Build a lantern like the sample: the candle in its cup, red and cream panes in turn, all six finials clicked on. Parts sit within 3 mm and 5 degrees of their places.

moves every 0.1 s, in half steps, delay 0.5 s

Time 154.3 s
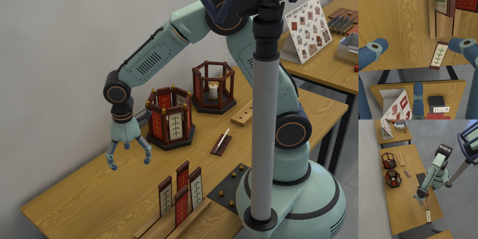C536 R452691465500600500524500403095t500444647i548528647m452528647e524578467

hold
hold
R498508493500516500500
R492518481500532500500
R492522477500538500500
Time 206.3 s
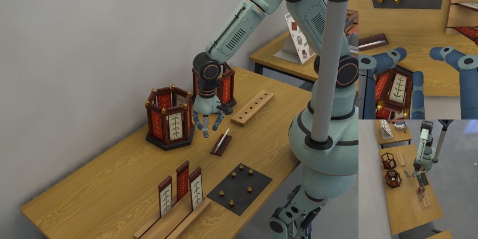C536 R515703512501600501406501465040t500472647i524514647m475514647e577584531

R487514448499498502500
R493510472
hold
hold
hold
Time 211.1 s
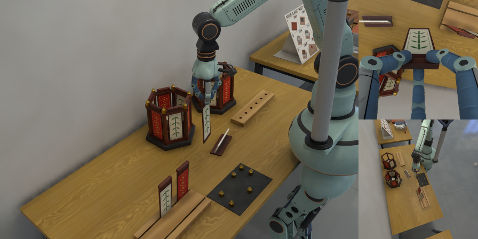C536 R516672522500600500419500441021t500480647i518512646m488507646e594574539

R524484602502484501500
R525488603503484500500
R524490605503484500500
R524492605503484500500
R524492605503484500500
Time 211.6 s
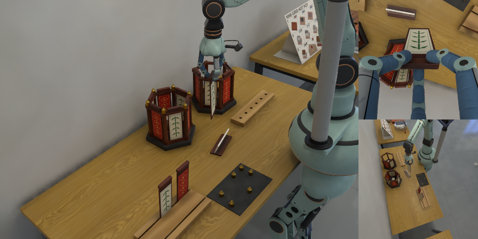C536 R523666551500600500429500430021t500480647i518512646m488507646e604571547

R524494605502484501500
R524496605502484501500
R524498605503484500500
R524500605503484500500
R524502605503484500500
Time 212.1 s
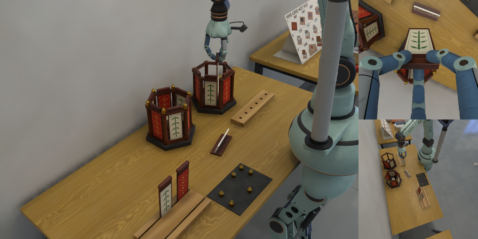C536 R531662579500600500440500420021t500480647i518512646m488507646e608570552

R526502606503484500500
R526506606503484500500
R524508605502484501500
R524512605502484501500
R525516603501484498500
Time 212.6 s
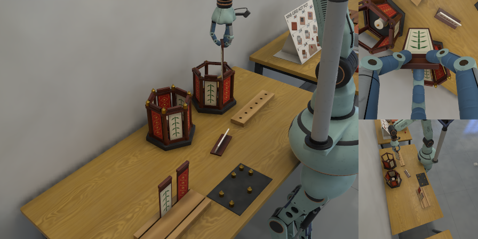C536 R538661608499600500454500411021t500480647i518512646m488507646e606572560

R523522599503486500500
R520528590502486501500
R515532564502490501500
R510530537
R505518514503498500500
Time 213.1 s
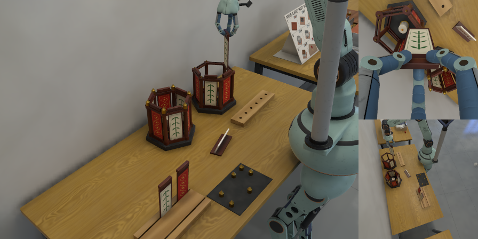C536 R545663636498600500468500405021t500480647i518512646m488507646e602577573

hold
hold
hold
R498504499499498502500
R500508497498496503500
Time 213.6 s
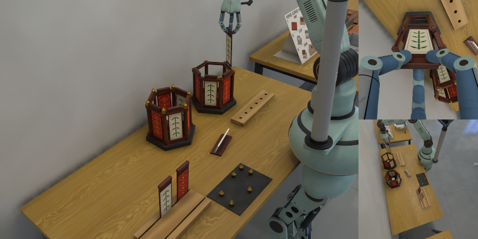C536 R550670656498600500477500403021t500480647i518512646m488508646e598584586

R501506498498498503500
hold
hold
hold
hold
